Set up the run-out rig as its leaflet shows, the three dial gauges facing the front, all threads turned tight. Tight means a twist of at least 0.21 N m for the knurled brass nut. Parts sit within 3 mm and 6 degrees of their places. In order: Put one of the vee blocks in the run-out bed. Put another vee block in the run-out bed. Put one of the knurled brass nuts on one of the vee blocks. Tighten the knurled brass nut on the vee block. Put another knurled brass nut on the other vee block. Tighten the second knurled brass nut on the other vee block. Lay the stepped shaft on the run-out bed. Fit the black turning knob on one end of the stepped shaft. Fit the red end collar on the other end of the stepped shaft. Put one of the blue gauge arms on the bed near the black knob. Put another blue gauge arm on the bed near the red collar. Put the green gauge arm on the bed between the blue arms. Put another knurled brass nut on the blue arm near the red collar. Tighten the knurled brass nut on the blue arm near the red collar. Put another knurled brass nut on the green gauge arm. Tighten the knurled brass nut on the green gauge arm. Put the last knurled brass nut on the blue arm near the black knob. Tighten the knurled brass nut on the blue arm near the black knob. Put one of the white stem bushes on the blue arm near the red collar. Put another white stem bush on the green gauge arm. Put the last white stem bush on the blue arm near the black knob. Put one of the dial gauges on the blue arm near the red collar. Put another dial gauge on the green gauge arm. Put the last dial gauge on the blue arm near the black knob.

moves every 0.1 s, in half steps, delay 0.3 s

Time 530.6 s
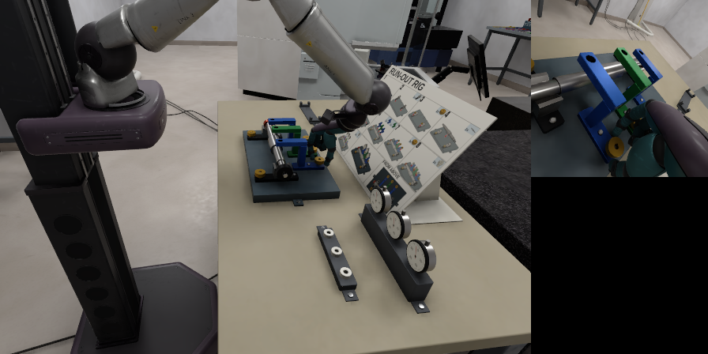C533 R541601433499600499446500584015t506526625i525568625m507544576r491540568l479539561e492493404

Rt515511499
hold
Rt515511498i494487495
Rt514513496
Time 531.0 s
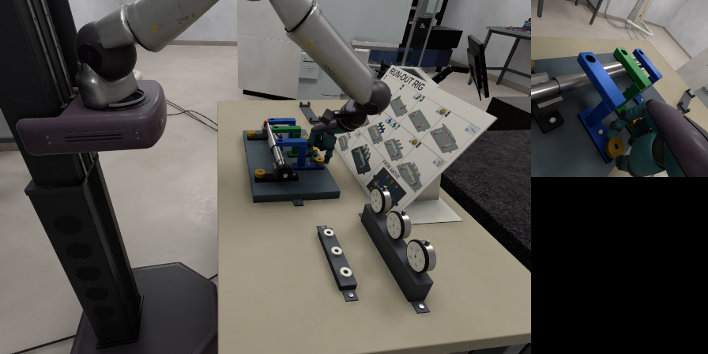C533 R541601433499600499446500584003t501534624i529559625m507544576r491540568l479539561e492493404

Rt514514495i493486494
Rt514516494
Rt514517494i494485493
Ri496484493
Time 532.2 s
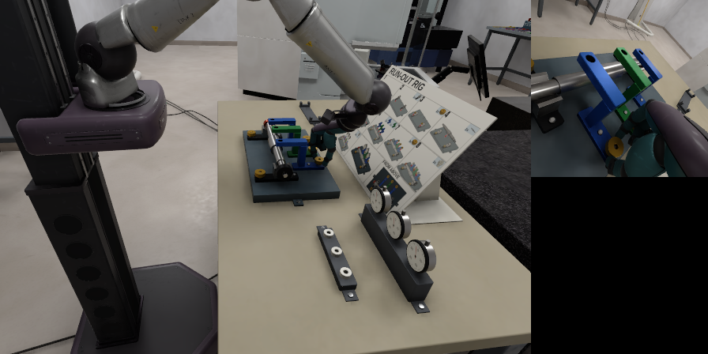C533 R541601433499600500446500584016t515525624i515567625m507544576r491540568l479539561e492493404

Rt490509500i509492500
Rt501512499i501489498
Rt510516498i494485496
Rt513517497i491483494
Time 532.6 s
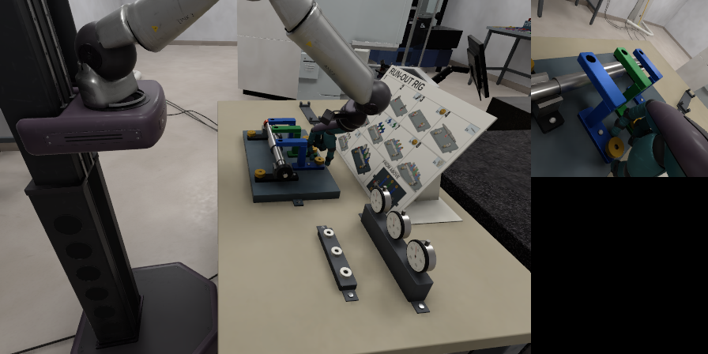C533 R541601433499600499446500584014t503526625i528566625m507544576r491540568l479539561e492493404

Rt515510498i493487495
Rt515510498i493487495
Rt515511497i493487494
Rt515513496
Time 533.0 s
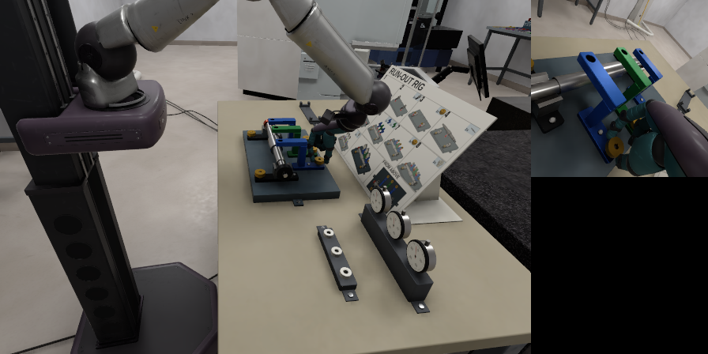C533 R541602433499600499446500584002t501535624i529559625m507544576r491540568l479539561e492493404

R497500500t514515495i493486493
Rt514517494
Rt513518494i494484494
Rt512519494
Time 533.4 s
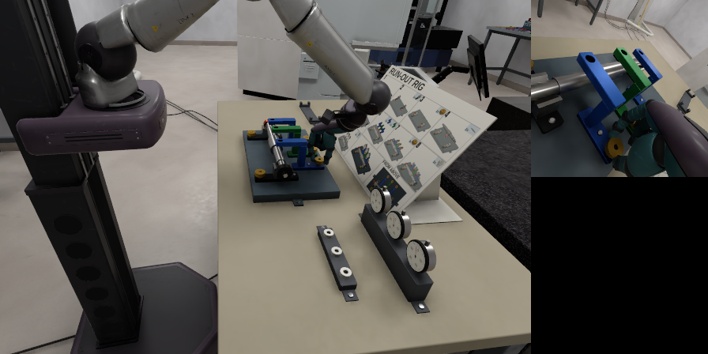C533 R541601434499600500446500584007t505531625i525561625m507544576r491540568l479539561e492493404

hold
Rt503499499i499502500
Rt501496499i500505500
Rt499496499
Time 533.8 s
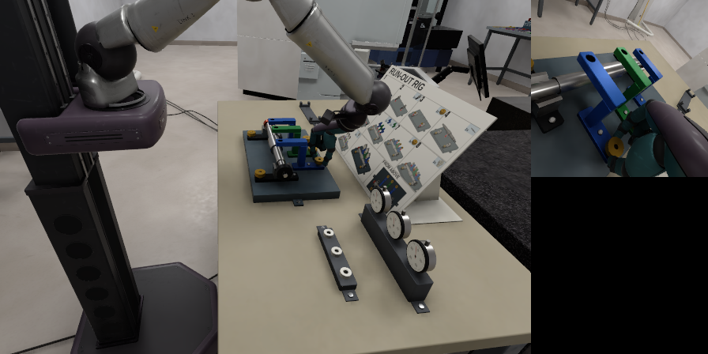C533 R541602433499600500446500584011t513528625i516564625m507544576r491540568l479539561e492493404

Rt495498500i505503500
Rt488501500i511499500
Rt485506500i515494500
Rt487508500i512493500
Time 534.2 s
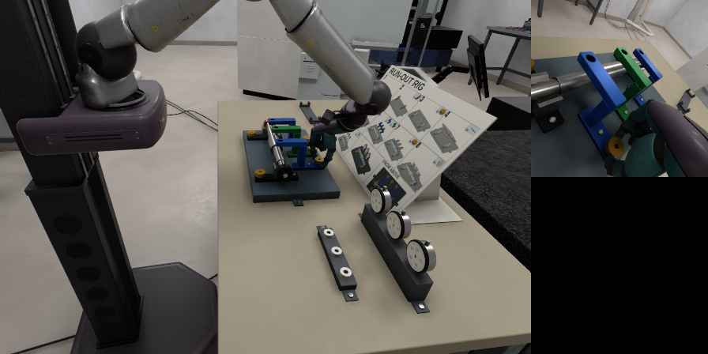C533 R541602433499600499446500584017t515524624i515569625m507544576r491540568l479539561e492493404

Rt496510500i504491499
Rt506514499i495487497
Rt513517497i491483494
Rt515511499i492487496
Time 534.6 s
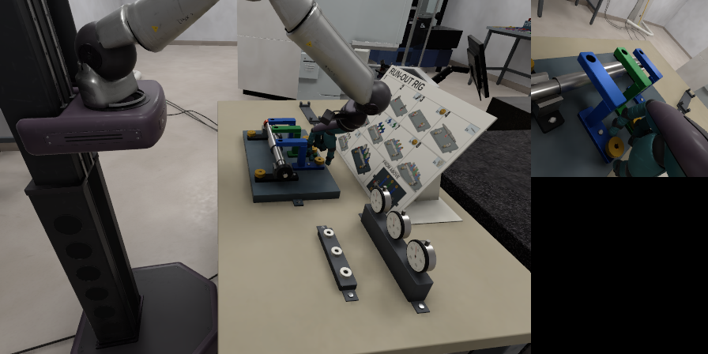C533 R541602433499600499446500584009t499530624i531563625m507544576r491540568l479539561e492493404

Rt515510498i494487495
Rt515511498i494487495
Rt514513496i494486494
Rt514514495i493486493
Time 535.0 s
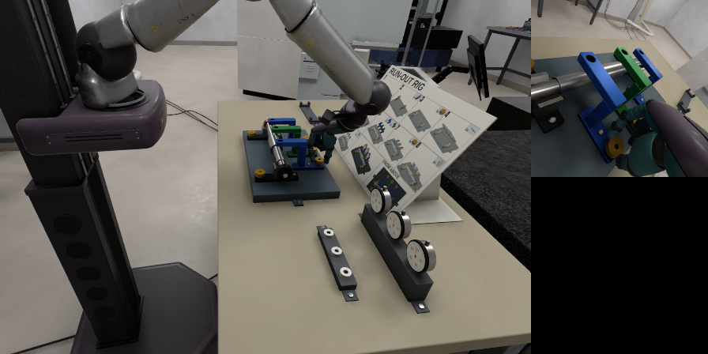C533 R541602433499600499446500584004t502534624i527560625m507544576r491540568l479539561e492493404

Rt514516494i493485493
Rt513517494
Rt512519494i496483494
Ri498483494
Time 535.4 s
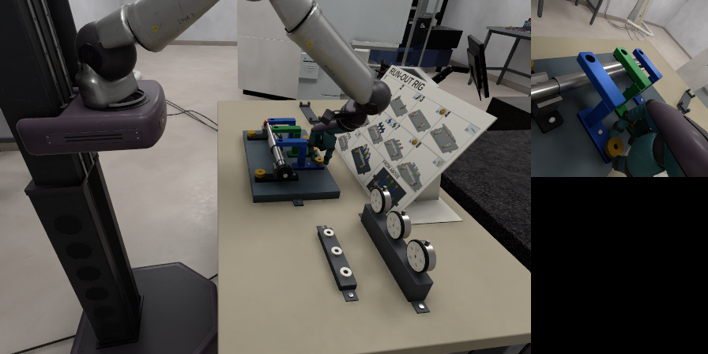C533 R541602433499600500446500584009t507530625i523562625m507544576r491540568l479539561e492493404

Rt503500499i497501500
Rt501497499i499504500
Rt501496499i500505500
Rt498497500i503503500
